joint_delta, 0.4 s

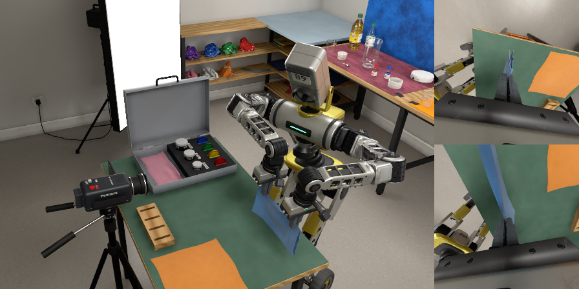R joints 116 -11 -105 60 -58 97 0, 426 81 195, -7 -15 -99, 92 -39 -1, 3. L joints 116 44 -109 79 -63 91 100, 497 247 194, -6 -16 -99, 92 -39 1, 3. Torso joints 313. Base. Camera 1418 710 1130, -63 -55 -54, -67 74 3

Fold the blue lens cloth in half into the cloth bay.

R504498503491502509496497 L505498503495503509500502
